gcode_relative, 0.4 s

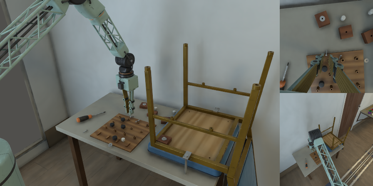R 477 -691 65, -1 0 -100, -87 -49 1, 21. Base. Camera -765 -489 803, 88 -19 -44, -24 -97 -6

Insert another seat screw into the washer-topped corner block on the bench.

G91 G1 X1.2 Y0.6 Z-16.9 A0.3 B-0.3 C-0.4 S20.6
